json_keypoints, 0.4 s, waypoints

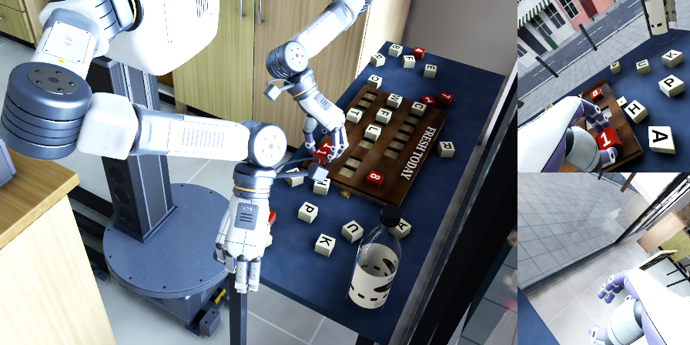R 505 -357 851, 1 0 -100, 34 -94 1, 42, tips 15 18 124, 24 75 126, 6 75 125, -10 41 66, -21 39 60. L 454 33 801, 10 -11 -99, -100 -2 -9, 26, tips 15 -26 124, 24 -67 126, 7 -67 125, -10 -43 56, -22 -41 51. Base. Camera 767 -810 1588, -35 63 -69, 86 51 3
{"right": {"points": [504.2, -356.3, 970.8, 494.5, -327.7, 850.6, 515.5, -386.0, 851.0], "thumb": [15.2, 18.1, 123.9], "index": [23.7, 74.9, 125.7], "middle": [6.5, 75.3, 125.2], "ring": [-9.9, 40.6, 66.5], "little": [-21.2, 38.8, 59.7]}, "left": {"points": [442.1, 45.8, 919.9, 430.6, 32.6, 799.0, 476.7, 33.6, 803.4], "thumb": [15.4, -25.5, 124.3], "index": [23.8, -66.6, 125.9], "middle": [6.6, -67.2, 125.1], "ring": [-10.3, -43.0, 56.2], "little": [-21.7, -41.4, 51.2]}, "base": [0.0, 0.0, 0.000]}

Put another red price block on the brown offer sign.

{"right": {"points": [504.4, -356.4, 970.6, 494.6, -327.7, 850.4, 515.7, -386.2, 850.8], "thumb": [15.3, 18.0, 123.9], "index": [23.8, 74.9, 125.7], "middle": [6.4, 76.1, 125.3], "ring": [-9.9, 40.7, 66.5], "little": [-20.9, 38.8, 59.7]}, "left": {"points": [456.0, 32.5, 913.9, 441.4, 30.0, 793.8, 472.6, 30.5, 794.0], "thumb": [16.6, -35.6, 122.3], "index": [23.1, -60.0, 123.9], "middle": [6.2, -62.7, 124.0], "ring": [-10.5, -43.3, 56.0], "little": [-21.3, -41.4, 51.2]}, "base": [-0.1, 0.0, 0.000]}
